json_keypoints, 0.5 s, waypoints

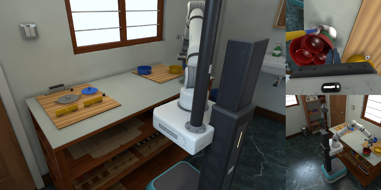R 473 -399 97, 0 0 -100, 93 38 0, 3. Base. Camera -453 713 541, 72 -54 -43, -60 -80 -1
{"arm": {"points": [473.5, -398.3, 217.0, 462.9, -402.9, 97.0, 484.0, -394.3, 96.9]}, "base": [0.0, 0.0, 0.000]}

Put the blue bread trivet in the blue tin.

{"arm": {"points": [474.1, -398.4, 226.7, 456.1, -405.9, 106.8, 491.2, -391.6, 106.7]}, "base": [0.1, 0.0, 0.000]}
